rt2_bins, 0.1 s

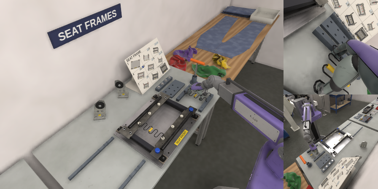R 620 -369 34, -2 -13 -99, 100 -2 -1, 81, tips 15 0 122, 20 98 120, 3 96 123, -8 31 78, -18 32 70. Base. Camera 271 643 999, 48 -56 -68, -79 -62 -4

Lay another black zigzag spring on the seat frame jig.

0 128 128 128 128 128 128 42 128 128 128 129 128 128 128 128 128 128 128 128 128 128 128 128 128 128
